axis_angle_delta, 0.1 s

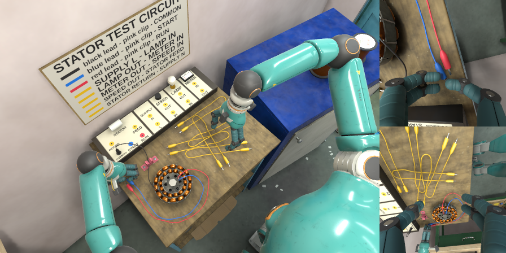R 445 -88 171, 5 25 -97, -97 23 1, 72, tips 0 -46 146, 12 44 146, -12 44 146. L 631 213 8, -11 -22 -97, 46 86 -24, 7, tips 0 13 126, 12 -11 128, -12 -11 128. Base. Camera 253 241 942, 34 -32 -88, -73 -68 -3

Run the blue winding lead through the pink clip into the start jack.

right gripper: 7.2; thumb: 0.0 0.1 0.0; index: 0.0 0.0 0.0; middle: 0.0 0.0 0.0
left position: -0.1 -0.4 -0.3; rotation: 0.00 0.00 -1.00 0.5; gripper: 1.9; thumb: 0.0 0.6 0.4; index: 0.0 -0.6 0.2; middle: 0.0 -0.6 0.3
base: 0.0 0.0 0.0
